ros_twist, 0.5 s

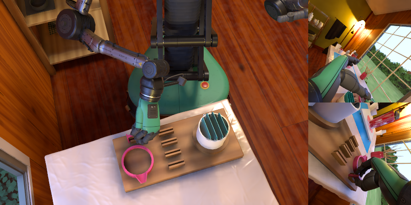R 548 -161 812, 14 -51 -85, 96 28 -1, 9, tips 15 34 124, 24 59 125, 6 57 125, -10 40 66, -21 40 59. L 439 216 1142, 35 -93 -13, -93 -33 -17, 96, tips 15 12 123, 21 -106 124, 4 -106 125, -13 -107 122, -28 -104 102. Camera 880 -88 1716, -44 -3 -90, 0 100 -3

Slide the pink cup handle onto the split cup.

right_twist: {linear: {x: 0.000, y: 0.000, z: 0.000}, angular: {x: 0.00, y: 0.00, z: 0.00}}
right_gripper: {position: 0.000}
right_thumb: {thumb_x: 0.000, thumb_y: 0.012, thumb_z: -0.003}
right_index: {index_x: -0.001, index_y: -0.010, index_z: -0.001}
right_middle: {middle_x: -0.002, middle_y: -0.009, middle_z: -0.002}
right_ring: {ring_x: 0.000, ring_y: 0.000, ring_z: -0.002}
right_little: {little_x: -0.001, little_y: 0.000, little_z: -0.002}
left_twist: {linear: {x: 0.000, y: 0.000, z: 0.000}, angular: {x: 0.00, y: 0.00, z: 0.00}}
left_gripper: {position: 0.096}
left_thumb: {thumb_x: 0.000, thumb_y: 0.000, thumb_z: 0.000}
left_index: {index_x: 0.000, index_y: 0.000, index_z: 0.000}
left_middle: {middle_x: 0.000, middle_y: 0.000, middle_z: 0.000}
left_ring: {ring_x: 0.000, ring_y: 0.000, ring_z: 0.000}
left_little: {little_x: 0.000, little_y: 0.000, little_z: 0.000}
